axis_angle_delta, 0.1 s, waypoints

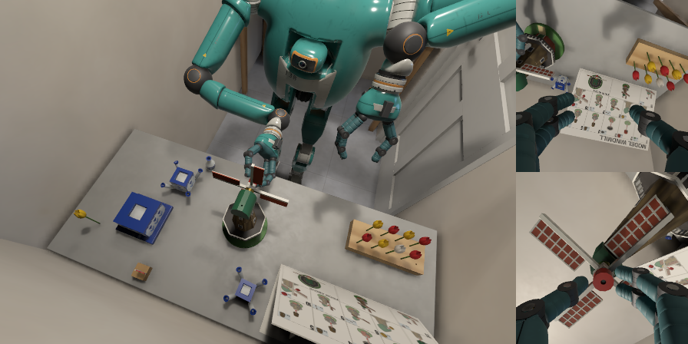R 562 -30 206, 100 0 9, 6 67 -74, 31, tips 0 -25 145, 12 23 147, -12 23 147. L 473 200 333, 55 6 -84, -23 97 -9, 63, tips 0 41 145, 12 -40 147, -12 -40 147. Base. Camera 850 64 832, -44 -13 -89, -34 94 3

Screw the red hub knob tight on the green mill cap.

right position: 0.1 0.1 0.1; rotation: -0.99 0.01 -0.11 14.0; gripper: 3.0; thumb: 0.0 0.0 0.0; index: 0.0 0.0 0.0; middle: 0.0 0.0 0.0
left position: 0.0 0.0 0.0; rotation: 0.01 -0.94 0.35 0.4; gripper: 6.4; thumb: 0.0 0.0 0.0; index: 0.0 0.0 0.0; middle: 0.0 0.0 0.0
base: 0.0 0.0 0.0
